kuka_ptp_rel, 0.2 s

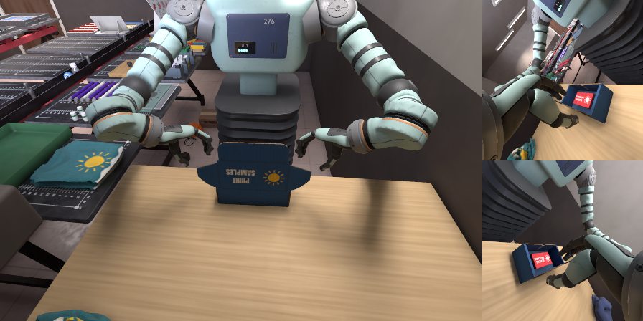R joints 56 31 -23 70 150 -131 -37, 482 -116 176, -7 29 -96, -57 77 27, 44, tips 13 11 105, 18 68 105, 3 68 105. L joints 51 39 -23 76 152 -126 -39, 471 160 177, -5 -30 -95, 50 82 -28, 44, tips 13 -11 104, 18 -68 106, 3 -67 105. Torso joints 310. Base. Camera 941 62 562, -76 -11 -64, -12 99 -3

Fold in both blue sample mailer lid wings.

R: PTP_REL {A1 0.01, A2 0.01, A3 0.00, A4 -0.05, A5 0.02, A6 -0.02, A7 -0.03}
R: GRIP(44.7)
L: PTP_REL {A1 0.25, A2 -0.08, A3 -0.20, A4 -0.08, A5 -0.01, A6 -0.23, A7 -0.07}
